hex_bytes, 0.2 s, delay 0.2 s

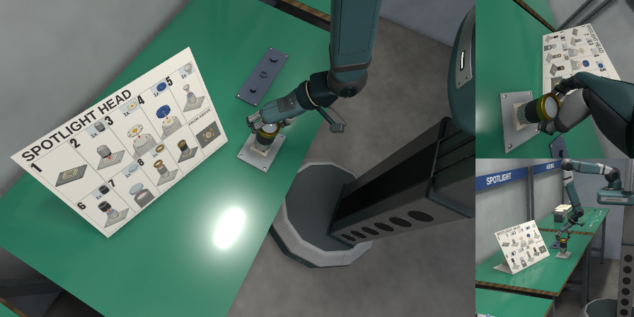R 132 624 366, -5 98 17, -99 -2 -17, 62, tips 15 8 124, 24 85 126, 6 85 125. Camera 757, 7 92 40, 100 -8 0

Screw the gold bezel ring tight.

8117F97FE6BF5495FE59480E7FC8008007FE7F3800800800
